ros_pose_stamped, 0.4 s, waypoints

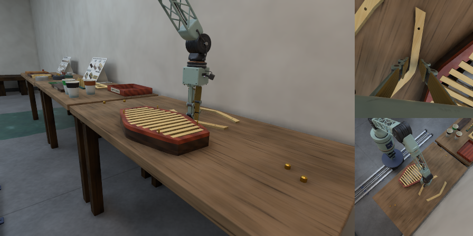R 970 -83 27, 0 0 -100, -95 -30 0, 40. Camera 273 -741 307, 64 71 -29, 75 -66 4
pose: {position: {x: 0.9701, y: -0.0829, z: 0.0265}, orientation: {x: -0.807, y: 0.591, z: 0.001, w: 0.000}}
gripper: {position: 0.0400}

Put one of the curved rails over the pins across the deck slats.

pose: {position: {x: 0.9702, y: -0.0829, z: 0.0237}, orientation: {x: -0.807, y: 0.591, z: 0.000, w: 0.001}}
gripper: {position: 0.0000}
